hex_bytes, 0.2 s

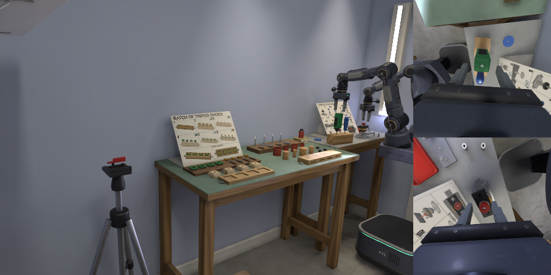R 1278 403 2439, 1 100 0, 25 -1 -97, 44. L 959 295 2206, -1 100 0, -40 0 92, 66. Base. Camera 548, 0 23 97, 100 -2 0

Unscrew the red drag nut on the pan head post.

77282F87B7EE7E8AB49A28057FD80180080080066C800800800
